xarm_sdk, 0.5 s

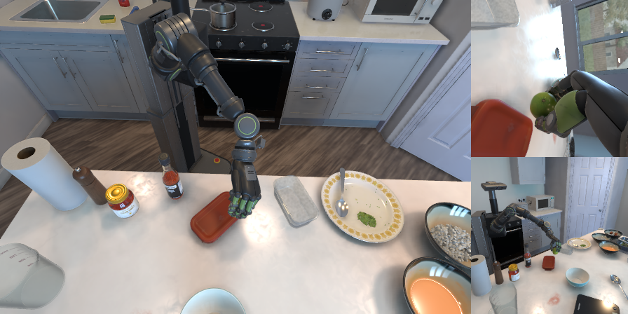R 539 -473 115, -25 -45 -85, 82 -56 5, 40, tips 16 21 113, 25 78 114, 6 76 115, -11 70 111, -28 71 99. Camera 659 -740 688, -28 56 -78, 88 47 2
arm.set_servo_cartesian([538.6, -473.0, 115.0, 176.3, 31.2, 53.7])
arm.set_gripper_position(411)
arm.move_thumb(15.8, 20.5, 113.0)
arm.move_index(25.0, 78.3, 113.9)
arm.move_middle(6.2, 75.8, 114.8)
arm.move_ring(-11.4, 70.4, 111.2)
arm.move_little(-28.1, 71.4, 99.2)

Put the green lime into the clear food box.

arm.set_servo_cartesian([625.7, -387.5, 121.5, 168.8, 23.2, 59.1])
arm.set_gripper_position(258)
arm.move_thumb(17.4, 34.8, 110.1)
arm.move_index(24.6, 72.4, 113.9)
arm.move_middle(6.1, 69.5, 113.3)
arm.move_ring(-11.4, 70.3, 111.2)
